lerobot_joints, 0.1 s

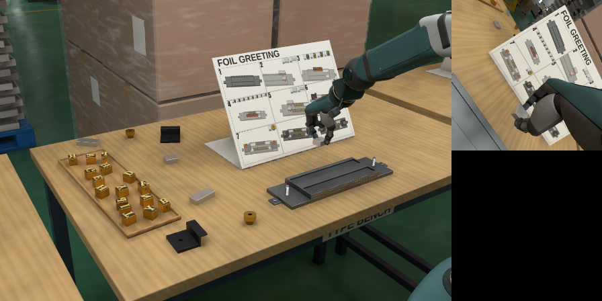R joints 24 9 113 19 -21, 545 -214 936, -2 -22 -97, 99 -13 1, 11, tips 15 28 124, 15 65 125, 7 44 67. Torso joints 482. Base. Camera -53 817 1450, 60 -67 -43, -74 -67 1
{"j1.pos": 24.1, "j2.pos": 8.9, "j3.pos": 112.6, "j4.pos": 19.2, "j5.pos": -20.9, "grip.pos": 12, "thumb_x.pos": 15.4, "thumb_y.pos": 27.8, "thumb_z.pos": 124.0, "index_x.pos": 15.5, "index_y.pos": 64.5, "index_z.pos": 125.4, "middle_x.pos": 6.5, "middle_y.pos": 43.9, "middle_z.pos": 66.9, "t1.pos": 481.6, "forward.pos": 0.0, "left.pos": 0.0, "turn_left.pos": 0.0}

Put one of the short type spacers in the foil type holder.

{"j1.pos": 28.4, "j2.pos": 1.7, "j3.pos": 120.3, "j4.pos": 19.1, "j5.pos": -20.9, "grip.pos": 0, "thumb_x.pos": 15.5, "thumb_y.pos": 32.8, "thumb_z.pos": 123.0, "index_x.pos": 16.0, "index_y.pos": 59.8, "index_z.pos": 124.3, "middle_x.pos": 6.4, "middle_y.pos": 43.9, "middle_z.pos": 67.2, "t1.pos": 481.5, "forward.pos": 0.0, "left.pos": 0.0, "turn_left.pos": 0.0}
